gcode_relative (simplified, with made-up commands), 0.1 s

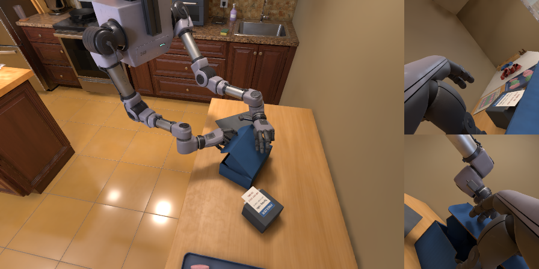R 542 -19 120, 47 57 -67, 33 59 73, 92, tips 15 -7 124, 25 100 125, 5 101 125, -11 40 66, -27 37 59. L 707 -15 169, 44 -55 -70, -44 55 -71, 93, tips 14 9 124, 25 -100 125, 5 -100 125, -11 -40 66, -27 -38 59. Base. Camera 859 -647 858, -43 56 -71, 80 60 0

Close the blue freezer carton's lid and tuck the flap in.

T1 G91 G1 X4.3 Y0.0 Z-4.7 A-0.6 B0.7 C0.1 S91.3
T2 G91 G1 X-1.3 Y-0.2 Z-1.0 A0.0 B0.0 C0.0 S96.0
